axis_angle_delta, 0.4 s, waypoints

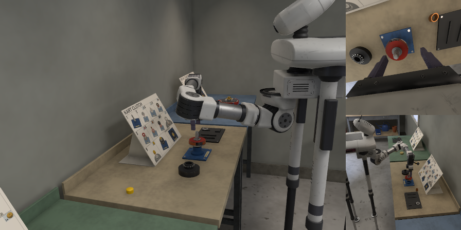R 577 -235 150, 0 -1 -100, -18 -98 1, 88. Base. Camera 468 1145 584, 15 -95 -26, -99 -15 -4

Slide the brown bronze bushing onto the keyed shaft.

position: 2.8 -11.3 -4.7; rotation: -0.96 0.17 -0.24 0.1; gripper: 4.8
base: 0.0 0.0 0.0
